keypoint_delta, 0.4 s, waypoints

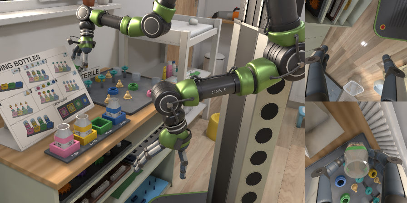R -334 435 1351, -37 92 14, -50 -32 81, 44, tips 0 -30 145, 12 31 146, -12 31 146. L 50 544 711, -30 95 -5, 94 30 16, 126, tips 0 75 145, 12 -74 147, -12 -74 147. Base. Camera 592, 2 41 91, 100 -5 0

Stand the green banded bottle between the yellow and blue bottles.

R533502462493495529480492470t500515496i500487497m500487497 L500500500 B500500500
